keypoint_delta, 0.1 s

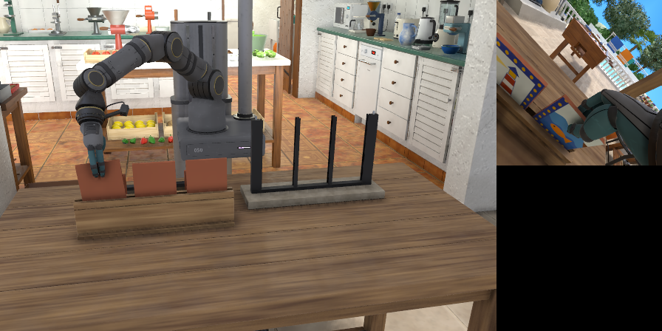R -345 398 993, 1 100 -5, 19 -5 -98, 4, tips 13 30 104, 20 46 105, 6 46 105. Base. Camera 1339, 0 36 93, 100 -1 0

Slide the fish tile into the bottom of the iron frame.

R501452500500501496499501505t501512496i498494498m499495498 B500500500
